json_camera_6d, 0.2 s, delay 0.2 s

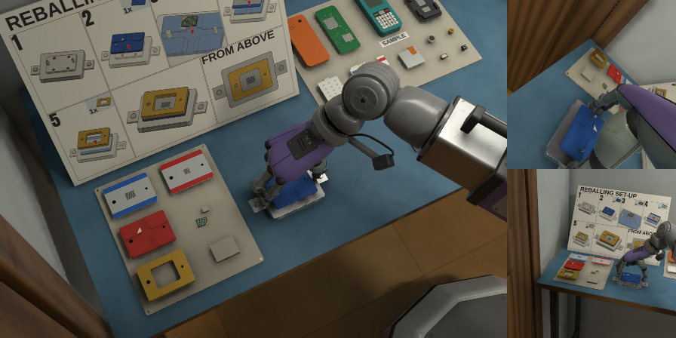R 59 26 984, -4 39 92, -90 38 -20, 83, tips 15 -3 122, 24 96 121, 6 96 123, -8 29 68, -18 31 59. Base. Camera 931, 4 -42 -91
{"arm": {"position": [0.059, 0.026, 0.984], "rotation": [0.430, 0.839, -0.334, -0.902, 0.382, -0.202], "gripper": 0.083, "thumb": [0.015, -0.003, 0.122], "index": [0.024, 0.096, 0.121], "middle": [0.006, 0.096, 0.123], "ring": [-0.008, 0.029, 0.068], "little": [-0.018, 0.031, 0.059]}, "base": [0.000, 0.000, 0.000]}

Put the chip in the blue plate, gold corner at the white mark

{"arm": {"position": [0.059, 0.022, 0.976], "rotation": [0.430, 0.839, -0.334, -0.902, 0.382, -0.202], "gripper": 0.082, "thumb": [0.015, -0.001, 0.122], "index": [0.023, 0.096, 0.121], "middle": [0.006, 0.097, 0.123], "ring": [-0.008, 0.030, 0.074], "little": [-0.018, 0.031, 0.065]}, "base": [0.000, 0.000, 0.000]}
